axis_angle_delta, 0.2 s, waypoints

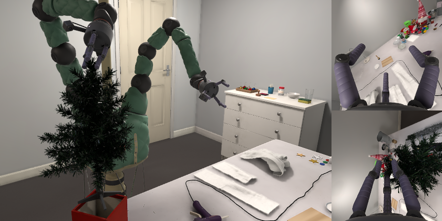R 545 -320 1348, 62 -52 -59, -78 -47 -41, 28. L 535 281 1168, 94 -32 -14, -32 -95 -3, 102. Camera 1256 -610 1413, -75 60 -27, 62 79 2

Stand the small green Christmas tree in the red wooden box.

right position: -0.1 0.1 -1.3; gripper: 0.0
left position: 0.0 0.0 0.0; rotation: 0.27 -0.96 -0.07 0.1
